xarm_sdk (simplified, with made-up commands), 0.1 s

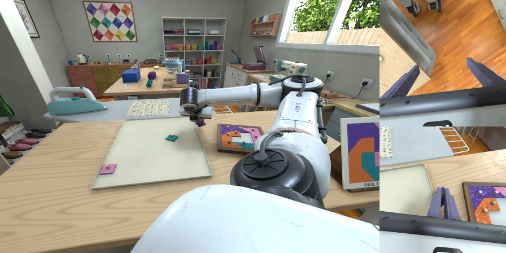R 301 -715 76, 8 -74 -66, -100 -10 0, 9. L 492 182 362, 0 0 -100, 0 100 0, 128. Base. Head -68 30. Camera 104 -84 417, 32 -80 -50, -93 -37 0
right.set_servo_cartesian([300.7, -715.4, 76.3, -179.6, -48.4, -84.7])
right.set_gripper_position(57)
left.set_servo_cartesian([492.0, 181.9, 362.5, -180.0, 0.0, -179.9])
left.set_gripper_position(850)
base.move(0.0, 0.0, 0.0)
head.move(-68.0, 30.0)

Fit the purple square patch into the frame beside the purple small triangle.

right.set_servo_cartesian([238.3, -726.5, 74.4, -180.1, -48.0, -95.1])
right.set_gripper_position(43)
left.set_servo_cartesian([492.1, 182.0, 362.5, -180.0, 0.0, -179.9])
